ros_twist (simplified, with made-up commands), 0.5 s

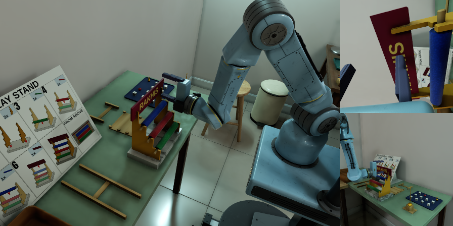R 544 122 200, 99 -12 -2, -2 1 -100, 69. Base. Camera 254 840 711, 27 -75 -61, -91 -41 9

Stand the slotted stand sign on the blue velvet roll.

twist: {linear: {x: -0.004, y: -0.016, z: 0.174}, angular: {x: -0.07, y: -0.05, z: 0.20}}
gripper: {position: 0.072}
cmd_vel: {linear: {x: 0.000, y: 0.000}, angular: {z: 0.000}}
